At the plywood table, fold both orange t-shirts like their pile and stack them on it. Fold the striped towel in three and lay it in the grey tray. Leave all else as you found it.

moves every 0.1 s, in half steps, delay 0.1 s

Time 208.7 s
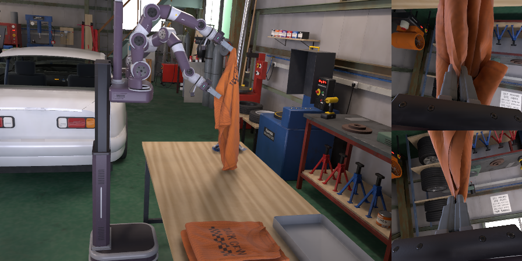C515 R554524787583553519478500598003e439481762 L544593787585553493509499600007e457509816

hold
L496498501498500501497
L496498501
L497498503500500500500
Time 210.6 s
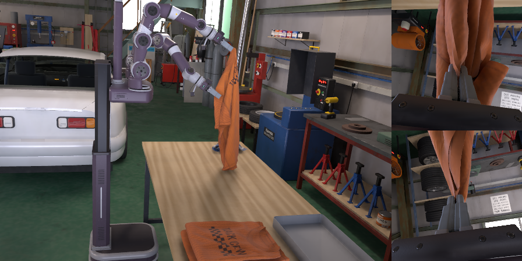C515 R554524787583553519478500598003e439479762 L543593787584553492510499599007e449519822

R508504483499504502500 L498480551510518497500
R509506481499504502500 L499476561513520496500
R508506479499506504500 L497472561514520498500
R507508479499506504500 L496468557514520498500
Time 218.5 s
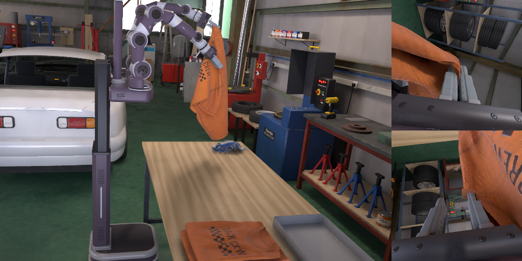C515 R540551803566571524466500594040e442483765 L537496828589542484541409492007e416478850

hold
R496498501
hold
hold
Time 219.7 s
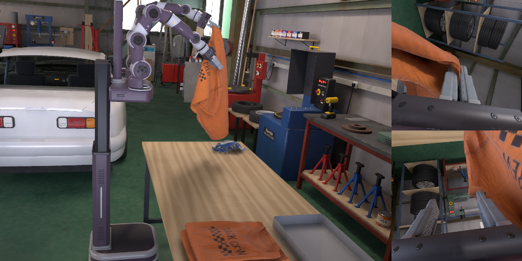C515 R537552797566570526464500593070e439481763 L537496828589542484541409492007e417478850

R480518452498492501506e486504489
R485522463500486500500e496508493 Le500496500
R487526470500480500500e506510492
R489530476499478498500e515510494
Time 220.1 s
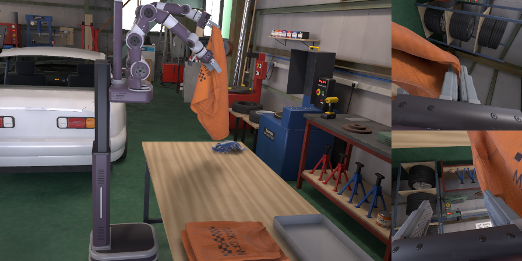C515 R533556786564571531456500590094e435482760 L536496828589542484541409492007e417479850

R488538481499476498500e521514494 Le500502500
R491544482501474496500e533512491
R489550482501472496500e544512487
R489558484501474498500e554514484
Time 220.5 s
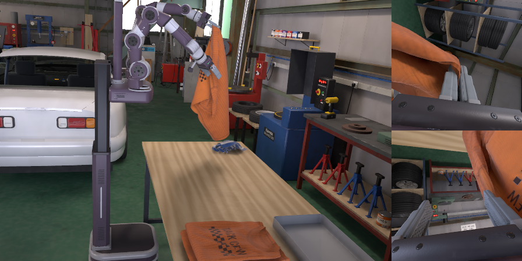C515 R531564781558569543441500581094e440485759 L536496828589542484541409492007e417479850

R490562488499474498500e560522483
R491568492499474498500e565528479
R492572494501474498500
R493560498501480498500
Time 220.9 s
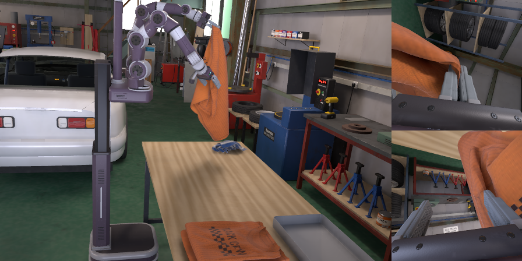C515 R529578778549568555426500567094e453489755 L536496828589542484541409492007e416479850

R494542500499486498500
R494522502
R494504502500498500500
hold
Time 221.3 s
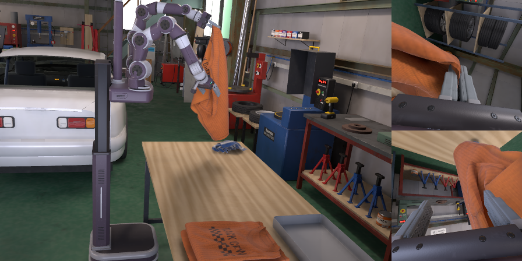C515 R529588778543567561418501558094e461495752 L537496827589542484541409492007e416479850

hold
hold
hold
R498500501
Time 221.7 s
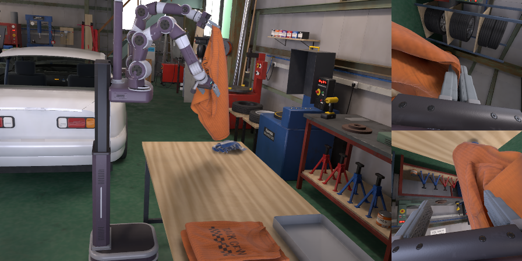C515 R528588778543567561418500558094e462495752 L536496828589542484541409492007e417479850

hold
hold
hold
hold
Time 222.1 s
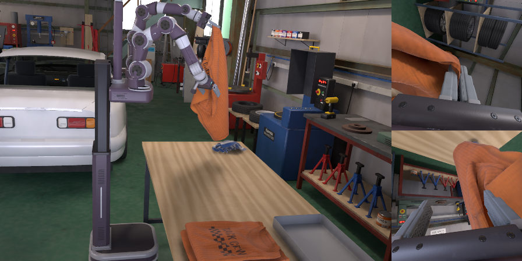C515 R529588778543567561418500558094e462495752 L537496828589542484541409492007e417479850

hold
R498498501
hold
hold
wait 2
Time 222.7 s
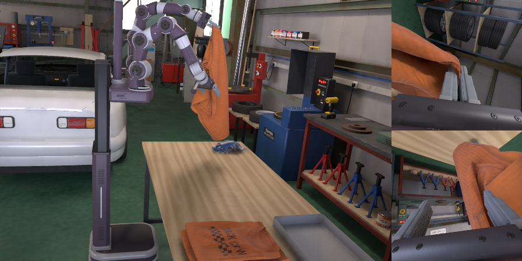C515 R529588778543567561418500558094e462495752 L537496828589542484541409492007e417479850

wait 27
R497490511500496500495
R495480520502492499487
R496474528503488497500
R497468532503486497491
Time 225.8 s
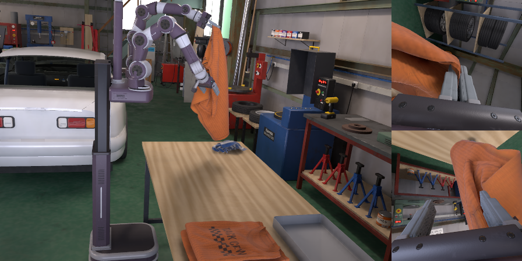C515 R529586781541566563416500554081e461495752 L537496828589542484541409492007e417479850

R497466534503486497500
R497466534504486499492
R495468535506486498500
R495470535505486496496
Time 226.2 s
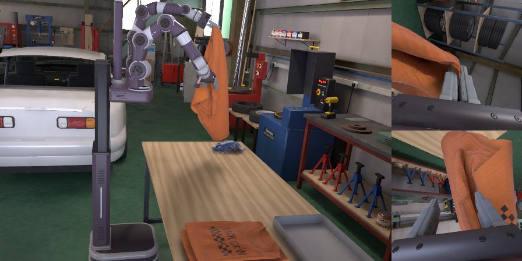C515 R529580787536564568411500546064e461493754 L537496828589542484541409492007e417479850

R498474528503488497500
R497480520502492499500
R496488509502496499500
hold
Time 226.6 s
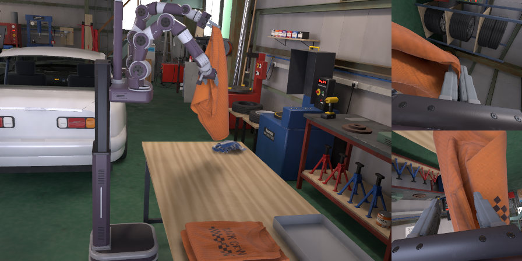C515 R529575793530562572408500539060e460492756 L537496828589542484541409492007e417479850

hold
hold
hold
R500504508
R503510516500500500497
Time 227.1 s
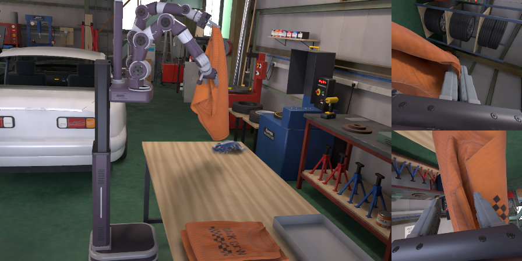C515 R529575794530562573408500538060e461492756 L537496828589542484541409492007e417479850

R507514523
R510516526
R510518528
R510520526
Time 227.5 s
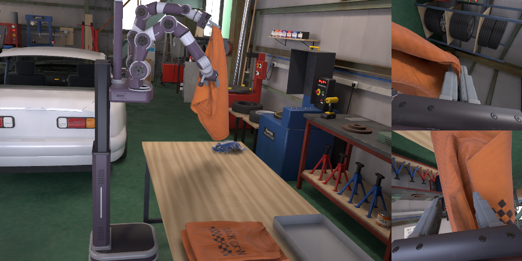C515 R531578799530562573408500538057e464494758 L537496828589542484541409492007e417479850

R510520526
R508518527500500500497
R506514521
R504508515
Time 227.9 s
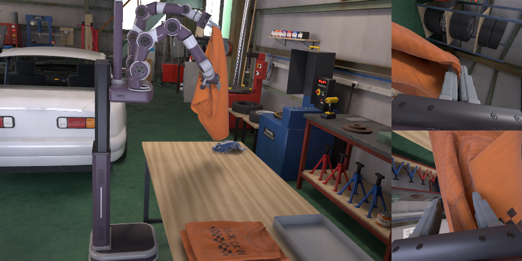C515 R534583804530562573407500538054e468497760 L537496828589542484541409492007e416479850

R500504508
hold
hold
hold
hold
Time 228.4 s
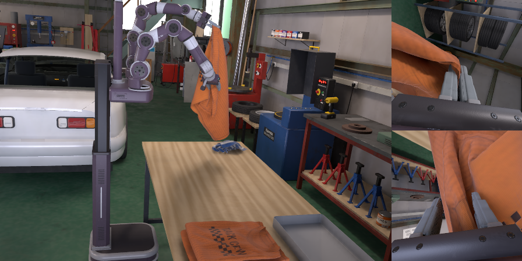C515 R535584806530562573408500538054e469498761 L537496828589542484541409492007e416479850

hold
R498498501500498500492
hold
R496498501502500499492
hold
